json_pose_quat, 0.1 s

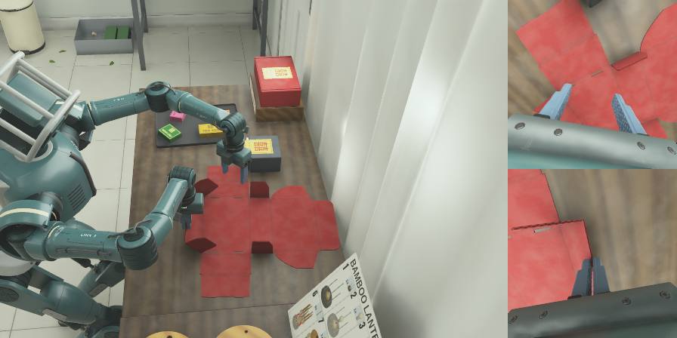R 430 -43 64, -1 -2 -100, -100 1 1, 5. L 586 123 113, 2 -5 -100, 74 -67 5, 67. Base. Camera 536 -1081 1341, 7 71 -71, 100 -6 3
{"right": {"position": [0.430, -0.043, 0.064], "rotation": [0.008, 0.704, -0.710, 0.003], "gripper": 0.005}, "left": {"position": [0.586, 0.123, 0.113], "rotation": [0.025, 0.913, 0.407, -0.001], "gripper": 0.067}, "base": [0.000, 0.000, 0.000]}

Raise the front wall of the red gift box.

{"right": {"position": [0.432, -0.040, 0.062], "rotation": [0.004, 0.710, -0.704, 0.002], "gripper": 0.000}, "left": {"position": [0.620, 0.135, 0.107], "rotation": [0.010, 0.854, 0.519, 0.003]}}
